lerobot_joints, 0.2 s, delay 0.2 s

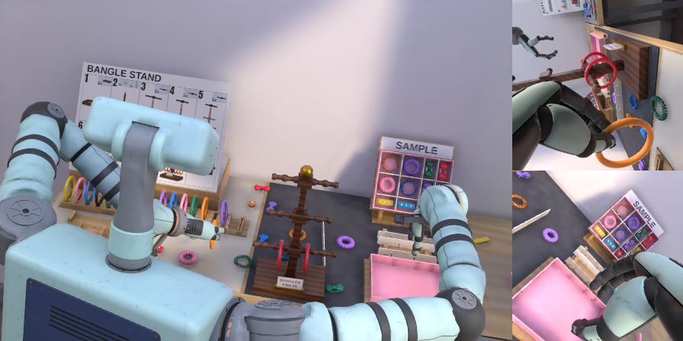R joints 75 74 -52 78 103 -68 25, 654 -359 934, 0 0 -100, 96 28 0, 38, tips 12 14 104, 18 65 106, 3 65 105. L joints 104 59 -116 124 -1 -51 74, 542 87 855, 79 6 -62, -17 98 -12, 3, tips 13 -31 105, 18 -47 106, 4 -47 105. Torso joints 173. Base. Camera -542 -430 1801, 79 31 -53, 41 -91 9
{"right_j1.pos": 74.6, "right_j2.pos": 73.6, "right_j3.pos": -52.0, "right_j4.pos": 78.4, "right_j5.pos": 103.2, "right_j6.pos": -68.3, "right_j7.pos": 24.6, "right_grip.pos": 47, "right_thumb_x.pos": 12.2, "right_thumb_y.pos": 14.0, "right_thumb_z.pos": 104.4, "right_index_x.pos": 18.1, "right_index_y.pos": 64.8, "right_index_z.pos": 105.7, "right_middle_x.pos": 3.3, "right_middle_y.pos": 64.8, "right_middle_z.pos": 105.1, "left_j1.pos": 104.4, "left_j2.pos": 59.5, "left_j3.pos": -116.2, "left_j4.pos": 123.8, "left_j5.pos": -0.7, "left_j6.pos": -51.5, "left_j7.pos": 74.5, "left_grip.pos": 4, "left_thumb_x.pos": 12.6, "left_thumb_y.pos": -31.2, "left_thumb_z.pos": 104.9, "left_index_x.pos": 18.0, "left_index_y.pos": -47.2, "left_index_z.pos": 105.6, "left_middle_x.pos": 3.6, "left_middle_y.pos": -46.8, "left_middle_z.pos": 105.4, "t1.pos": 172.7, "forward.pos": 0.0, "left.pos": 0.0, "turn_left.pos": 0.0}

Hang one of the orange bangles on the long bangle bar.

{"right_j1.pos": 74.6, "right_j2.pos": 73.6, "right_j3.pos": -52.0, "right_j4.pos": 78.4, "right_j5.pos": 103.3, "right_j6.pos": -68.2, "right_j7.pos": 24.5, "right_grip.pos": 47, "right_thumb_x.pos": 12.3, "right_thumb_y.pos": 13.7, "right_thumb_z.pos": 104.4, "right_index_x.pos": 18.0, "right_index_y.pos": 64.9, "right_index_z.pos": 105.7, "right_middle_x.pos": 3.4, "right_middle_y.pos": 64.9, "right_middle_z.pos": 105.1, "left_j1.pos": 106.3, "left_j2.pos": 43.4, "left_j3.pos": -112.4, "left_j4.pos": 116.9, "left_j5.pos": 11.9, "left_j6.pos": -60.5, "left_j7.pos": 75.2, "left_grip.pos": 0, "left_thumb_x.pos": 13.4, "left_thumb_y.pos": -39.8, "left_thumb_z.pos": 101.9, "left_index_x.pos": 17.5, "left_index_y.pos": -41.6, "left_index_z.pos": 103.7, "left_middle_x.pos": 3.7, "left_middle_y.pos": -42.4, "left_middle_z.pos": 103.1, "t1.pos": 172.8, "forward.pos": -0.1, "left.pos": -0.2, "turn_left.pos": 0.0}
